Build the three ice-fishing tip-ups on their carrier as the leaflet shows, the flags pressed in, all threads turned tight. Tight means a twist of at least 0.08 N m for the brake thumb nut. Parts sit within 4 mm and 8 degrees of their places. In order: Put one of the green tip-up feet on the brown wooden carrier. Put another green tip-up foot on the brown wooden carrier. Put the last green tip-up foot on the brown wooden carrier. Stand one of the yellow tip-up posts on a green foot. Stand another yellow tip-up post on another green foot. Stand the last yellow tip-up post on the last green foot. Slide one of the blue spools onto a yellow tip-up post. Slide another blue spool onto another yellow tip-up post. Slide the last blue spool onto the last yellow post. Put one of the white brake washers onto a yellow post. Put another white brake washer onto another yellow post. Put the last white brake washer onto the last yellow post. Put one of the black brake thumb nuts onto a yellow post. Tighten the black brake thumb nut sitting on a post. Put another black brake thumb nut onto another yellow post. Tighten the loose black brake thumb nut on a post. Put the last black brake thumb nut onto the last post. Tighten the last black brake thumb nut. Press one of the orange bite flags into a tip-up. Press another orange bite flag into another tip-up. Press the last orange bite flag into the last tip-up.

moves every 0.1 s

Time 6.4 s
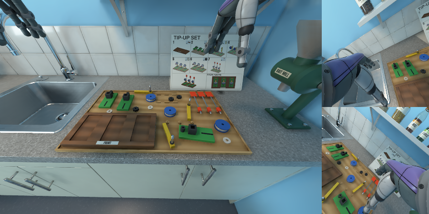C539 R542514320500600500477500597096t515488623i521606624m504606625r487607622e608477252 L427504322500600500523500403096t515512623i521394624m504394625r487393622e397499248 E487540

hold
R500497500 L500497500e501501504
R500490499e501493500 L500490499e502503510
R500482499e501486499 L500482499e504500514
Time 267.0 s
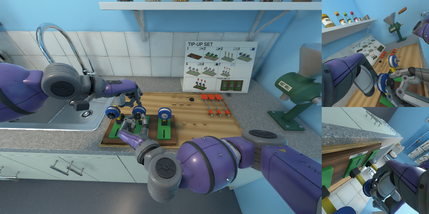C544 R484573316503497600402521503019t515529624i524563626m506564625r490540561e576572285 L483568327532594513426533442000t521456580i517449625m506456574r490460566e388528265 E502544

R500500501501498556500r500500497e521541455
R500501500502497557500e509538456
R500501500502497557500r500501497e495533463 Li499496500
R500501500502498556500e482528473
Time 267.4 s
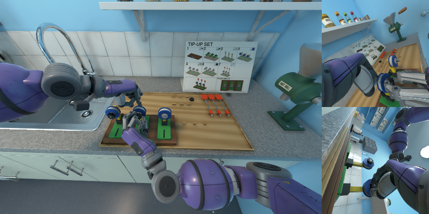C544 R484573316502498600419441501019t515530624i524563626m506564625r490541558e579588268 L483568327532594513426533442000t521456580i517449625m506456574r490460566e388528266 E502544

R499501500502498556500
R499501500502498556500r500501499e462520486
R500501500501497557500t501506499i499496499m500497499
R499500500501497556500t500502500i500498500m500499500
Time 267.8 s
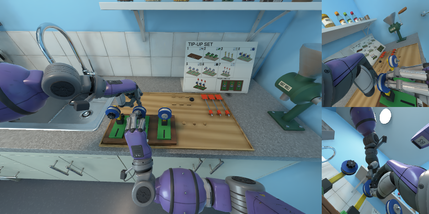C544 R484573316501497600478402498019t515530624i524563626m506564625r490542557e565597261 L483568327532594513426533442000t521456580i517449625m506456574r490460566e388528266 E502544

R499500500501498554500t500499500i500501500m500501500r500499501e449510489
R500501500501499536500t500499500m500501500
R500501501500500513500t501498500i500502500m500502500
Rt501498500i500503500m500502500
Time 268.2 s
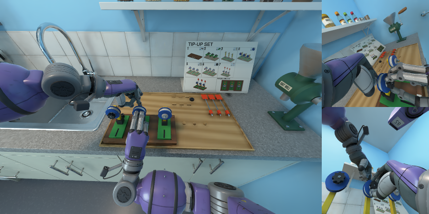C544 R484573315501496600531405496024t515527624i524565626m506566626r490541558e550599258 L483568327532594513426533442000t521456580i517449625m506456574r490460566e388528266 E502544

R500500501499500500500t500496500i500504500m500504500
Rt500498500i500505500r500500501
Ri500503500r500499505
Rt500499500r500499506
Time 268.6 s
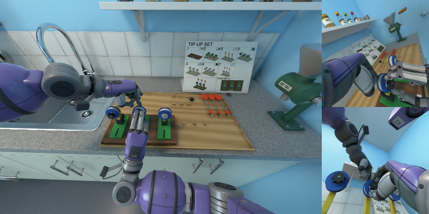C544 R484573315501497600531405497030t515525624i524570626m506569626r490540561e550599257 L483568327532594513426533442000t521456580i517450625m506456574r490460566e388528266 E502544

Rr500500506
R500501501500500496500
R500501501500501479500r500500502
R500500501500502461500
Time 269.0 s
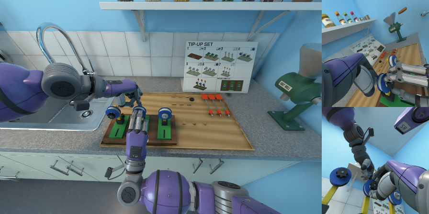C544 R484573316502497600510401497031t515524624i524570626m506569626r490540565e554599258 L483568327532594513426533442000t521456580i517449625m506456574r490460566e388528266 E502544

R501500501499502452500e544490511
R501500500499501451500
R500500500500501452500
R500500500500501452500e534484510
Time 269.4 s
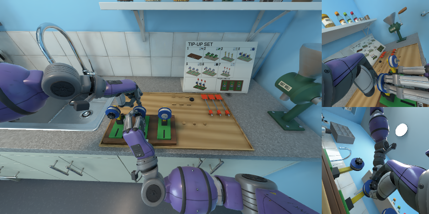C544 R484573316502497600442419499031t515524624i524570626m506569626r490540566e571594262 L483568327532594513426533442000t521456580i517450625m506456574r490460566e388528266 E502544

R500500501500502451500
R500500501500502450500e521479518
R500500501499502451500e513474526
R500500501499501451500
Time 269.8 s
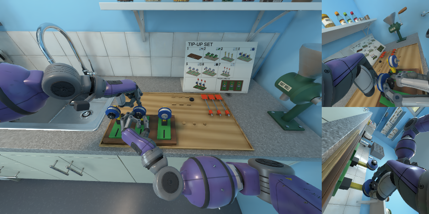C544 R484573316502496600405469501031t515524624i524570626m506569626r490540566e581586270 L483568327532594513426533442000t521456580i517450625m506456574r490460566e388528266 E502544

R500501501499501450500e493468538
R500501500499502450500t500503500i500494499m500496499
R499501500499502451500t500505500i500493499m500494499e471466538
R499501500499502451500i500493500m500495500
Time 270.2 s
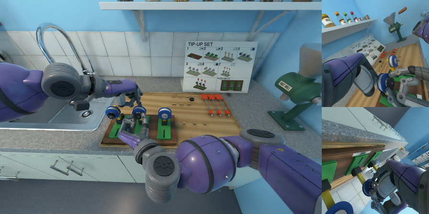C544 R484573316501495600413549504023t515527624i524565625m506565625r490540566e574572286 L483568327532594513426533442000t521456580i517450625m506456574r490460566e388528266 E502544

R500502501498502451500t500504500m500496500
R500501501498502455500t500501500i499500500m500501500
R500500500499502473500t500506499i499499499m500499499r500500499
R500501501499501497500t500508498i499497499m500497499r500500497
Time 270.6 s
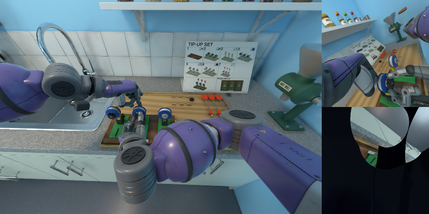C544 R484573315501495600448585505021t515529624i523564626m506564625r490540565e560561295 L483568327532594513426533442000t521456580i517450625m506456574r490460566e388528266 E502544

R500501501499500525500t500506498m500497499e522513491
R500501501500499546500t501507498i500495499m500496499r500500497
R500501501501498555500t502508498r500500497
R500500500501497558500e542540459
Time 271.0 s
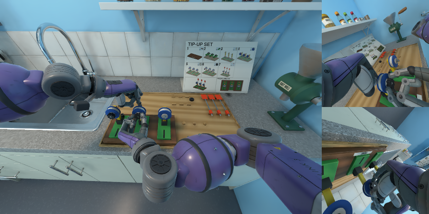C544 R483573316503496600407536504019t514529624i524562625m506563625r490540561e572571287 L483568327532594513426533442000t521456580i517450625m506456574r490460566e388528266 E502544

R500500500501497557500t502509498r500500497
R500500500501497557500e518539453
R500501500502497556500r500501497e504535456
R500502500502497556500e491530464
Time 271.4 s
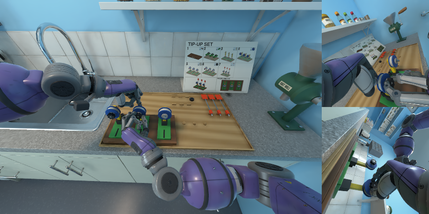C544 R484573316503497600411455501019t515529624i524563626m506563625r490541558e580587268 L483568327532594513426533442000t521456580i517449625m506456574r490460566e388528266 E502544

R500502500502497556500
R500501500502498557500t502508499r500501499e468521483
R499501500501498557500
R499501500501497557500t501505499i499496499m500497499
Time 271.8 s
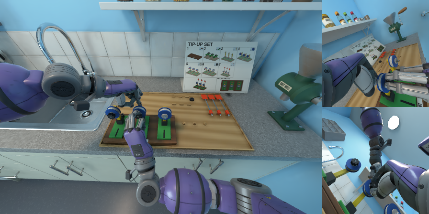C544 R484573316502498600473404498019t515530624i524563626m506564625r490542556e568597259 L483568327532594513426533442000t521456580i517450625m506456574r490460566e388528266 E502544

R499501500501498556500t500501500i500499500m500499500e450512490
R500500500501498551500t500499500i500501500m500501500r500499501
R500500500501499531500t500499500i500501500m500501500 Li499496500
Rt500498500i500502500m500502500
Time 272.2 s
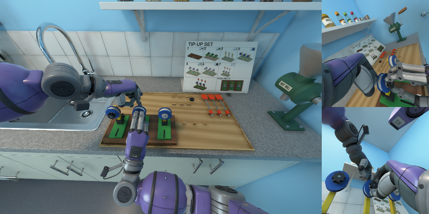C544 R484573315501497600531405497022t514528624i524565626m507565625r490541557e551600256 L483568327532594513426533442000t521456580i517449625m506456574r490460566e388528266 E502544

Ri500503500m500503500
R500501500500500500500t501496500i500504500m500504500
R499501500
Rt500499500i500503500m500502500r500500503
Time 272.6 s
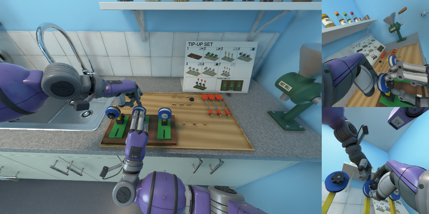C544 R484573315501497600532405497030t515524624i524569626m507569625r490541557e550600255 L483568327532594513426533442000t521456580i517450625m506456574r490460566e388528266 E502544

Rr500499505
R500500502t501500500r500499506
R499500502500500496500t500499500r500500505
R499500502500501479500
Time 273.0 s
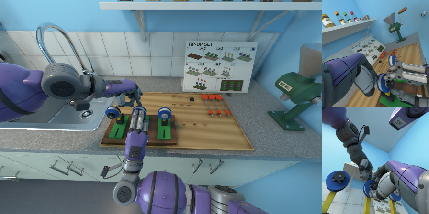C544 R483573316501497600529405497031t515524624i524570626m507570626r490540564e550600256 L483568327532594513426533442000t521456580i517450625m506456574r490460566e388528266 E502544

R500501501499502461500r500500502
R501500501499502452500i499499500e546491511
R501500500500501450500
R500500500500501451500
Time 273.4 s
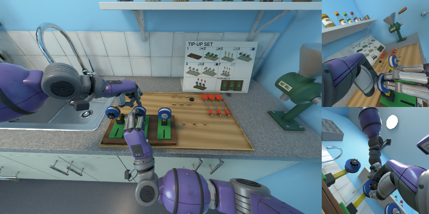C544 R484573316502497600458409498031t515524624i524570626m507570626r490540566e567597259 L483568327532594513426533442000t521456580i517450625m506456574r490460566e388528265 E502544

R500501501500501451500e536485508
R500500501500501451500e530482512
R500500501500501451500e523480518
R500500500499502450500
